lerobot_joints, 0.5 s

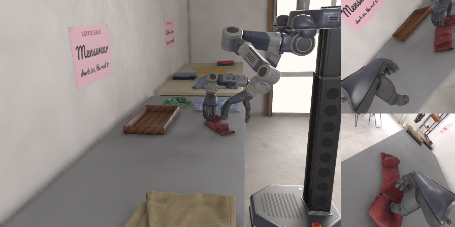R joints -8 26 -1 71 40 -87 -76, 476 -15 795, 0 7 -100, 5 100 7, 43, tips 15 17 124, 21 75 126, 4 76 126, -13 76 122, -28 78 109. L joints 5 94 114 111 -58 -98 -140, 363 395 932, 8 -3 -100, -93 36 -8, 76, tips 15 -1 124, 21 -93 126, 4 -92 125, -13 -92 122, -27 -91 109. Torso joints 600. Base. Camera 422 1674 1357, 17 -94 -30, -99 -16 -5
{"right_j1.pos": -8.4, "right_j2.pos": 25.6, "right_j3.pos": -1.5, "right_j4.pos": 70.9, "right_j5.pos": 40.5, "right_j6.pos": -86.6, "right_j7.pos": -76.1, "right_grip.pos": 45, "right_thumb_x.pos": 15.0, "right_thumb_y.pos": 17.3, "right_thumb_z.pos": 124.2, "right_index_x.pos": 21.3, "right_index_y.pos": 75.5, "right_index_z.pos": 125.6, "right_middle_x.pos": 3.8, "right_middle_y.pos": 75.6, "right_middle_z.pos": 125.5, "right_ring_x.pos": -12.9, "right_ring_y.pos": 76.2, "right_ring_z.pos": 121.7, "right_little_x.pos": -27.6, "right_little_y.pos": 78.0, "right_little_z.pos": 109.2, "left_j1.pos": 4.6, "left_j2.pos": 94.5, "left_j3.pos": 114.4, "left_j4.pos": 110.6, "left_j5.pos": -57.6, "left_j6.pos": -97.6, "left_j7.pos": -140.5, "left_grip.pos": 79, "left_thumb_x.pos": 15.4, "left_thumb_y.pos": -1.3, "left_thumb_z.pos": 124.0, "left_index_x.pos": 20.8, "left_index_y.pos": -92.6, "left_index_z.pos": 125.6, "left_middle_x.pos": 4.0, "left_middle_y.pos": -92.4, "left_middle_z.pos": 125.3, "left_ring_x.pos": -12.9, "left_ring_y.pos": -92.4, "left_ring_z.pos": 121.6, "left_little_x.pos": -26.9, "left_little_y.pos": -90.9, "left_little_z.pos": 108.5, "t1.pos": 600.0, "forward.pos": 0.0, "left.pos": 0.0, "turn_left.pos": 0.0}

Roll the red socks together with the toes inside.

{"right_j1.pos": -6.1, "right_j2.pos": 26.6, "right_j3.pos": -0.5, "right_j4.pos": 75.0, "right_j5.pos": 42.6, "right_j6.pos": -93.0, "right_j7.pos": -76.1, "right_grip.pos": 45, "right_thumb_x.pos": 15.6, "right_thumb_y.pos": 17.5, "right_thumb_z.pos": 124.3, "right_index_x.pos": 21.3, "right_index_y.pos": 75.6, "right_index_z.pos": 125.6, "right_middle_x.pos": 3.8, "right_middle_y.pos": 75.7, "right_middle_z.pos": 125.5, "right_ring_x.pos": -12.9, "right_ring_y.pos": 75.7, "right_ring_z.pos": 121.7, "right_little_x.pos": -27.7, "right_little_y.pos": 77.3, "right_little_z.pos": 109.2, "left_j1.pos": 4.6, "left_j2.pos": 94.5, "left_j3.pos": 114.4, "left_j4.pos": 110.6, "left_j5.pos": -57.6, "left_j6.pos": -97.6, "left_j7.pos": -140.5, "left_grip.pos": 79, "left_thumb_x.pos": 15.3, "left_thumb_y.pos": -1.2, "left_thumb_z.pos": 124.0, "left_index_x.pos": 20.8, "left_index_y.pos": -92.5, "left_index_z.pos": 125.6, "left_middle_x.pos": 3.6, "left_middle_y.pos": -92.7, "left_middle_z.pos": 125.5, "left_ring_x.pos": -12.9, "left_ring_y.pos": -92.6, "left_ring_z.pos": 121.6, "left_little_x.pos": -27.6, "left_little_y.pos": -93.7, "left_little_z.pos": 107.2, "t1.pos": 600.0, "forward.pos": 0.0, "left.pos": 0.0, "turn_left.pos": 0.0}
